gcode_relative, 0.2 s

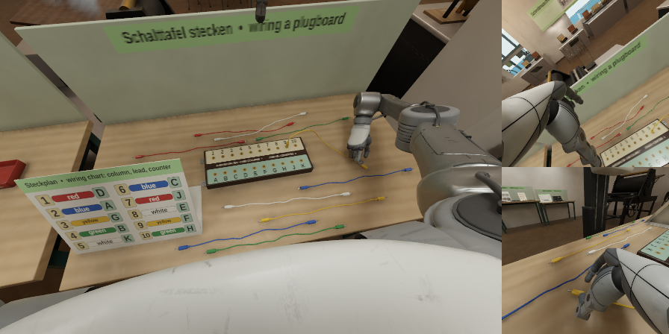R 458 -556 836, -46 -34 -82, -60 80 0, 12, tips 16 31 122, 18 72 123, 7 47 80, -11 44 71. L 553 -106 1361, 0 0 -100, -100 0 0, 73, tips 9 10 133, 16 -112 134, 6 -47 80, -11 -44 71. Base. Head -10 59. Camera 123 -15 1498, 50 -9 -86, -18 -98 0

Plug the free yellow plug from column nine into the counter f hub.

T1 G91 G1 X-7.2 Y-2.0 Z-15.5
T2 G91 G1 X-0.2 Y-0.3 Z0.0 A0.0 B0.0 C0.0 S73.8
